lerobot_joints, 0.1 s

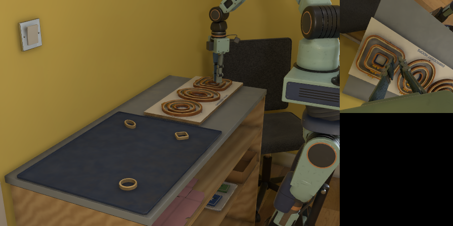R joints 56 60 33 85 -38 49 -56, 492 -317 69, -2 1 -100, -73 69 3, 16. Torso joints 434. Base. Camera -189 1521 693, 41 -83 -38, -89 -45 0
{"j1.pos": 55.6, "j2.pos": 59.6, "j3.pos": 32.6, "j4.pos": 84.7, "j5.pos": -38.4, "j6.pos": 48.7, "j7.pos": -55.8, "grip.pos": 12, "t1.pos": 433.7, "forward.pos": 0.0, "left.pos": 0.0, "turn_left.pos": 0.0}

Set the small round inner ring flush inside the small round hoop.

{"j1.pos": 54.2, "j2.pos": 55.4, "j3.pos": 33.7, "j4.pos": 91.3, "j5.pos": -38.6, "j6.pos": 47.0, "j7.pos": -49.2, "grip.pos": 41, "t1.pos": 432.9, "forward.pos": 0.0, "left.pos": 0.0, "turn_left.pos": 0.0}
